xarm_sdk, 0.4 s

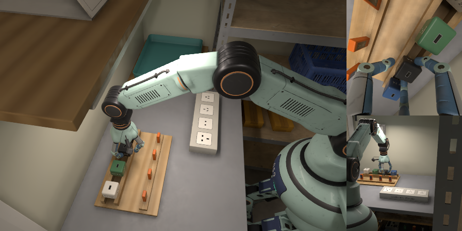R 632 12 866, 1 0 -100, 100 1 1, 50, tips 0 -31 147, 29 17 147, -29 17 147. Base. Camera 398 439 1597, 9 -64 -76, -99 -17 2
arm.set_servo_cartesian([631.6, 11.9, 865.8, 179.4, -0.1, 90.8])
arm.set_gripper_position(299)
arm.move_thumb(0.0, -31.5, 146.8)
arm.move_index(29.5, 16.6, 146.8)
arm.move_middle(-29.4, 16.5, 146.7)
base.move(0.0, 0.0, 0.0)

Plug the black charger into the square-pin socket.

arm.set_gripper_position(145)
arm.move_thumb(0.0, -3.8, 133.3)
arm.move_index(-6.9, -3.8, 125.1)
arm.move_middle(6.0, -3.8, 125.0)
base.move(0.0, -0.1, 0.0)
